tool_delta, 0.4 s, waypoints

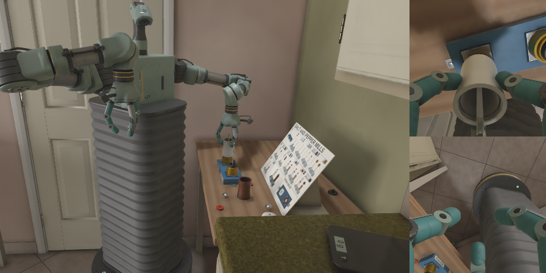R -233 281 856, 0 100 0, -61 0 80, 43, tips 0 -30 147, 26 14 146, -26 15 146. L 136 471 1292, 0 100 0, 34 0 -94, 43, tips 0 30 146, 23 -14 146, -28 -15 146. Base. Camera 605, 1 33 95, 100 -4 0

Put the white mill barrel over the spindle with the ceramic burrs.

R500500500500500500501t500500500i501500500m499500500 L500500512500500500485t500484494i484510493m519514491 B500500500
